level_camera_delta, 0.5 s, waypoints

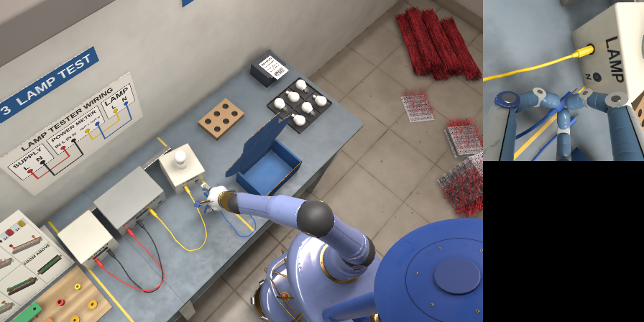R -34 1393 525, -42 82 39, 30 -28 91, 11, tips 0 -14 132, 10 6 130, -12 7 132. Base. Camera 1437, 6 90 44, 100 -7 0

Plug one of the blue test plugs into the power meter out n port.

R465469463506500495497t500503498i500500500m502497498 B500500500
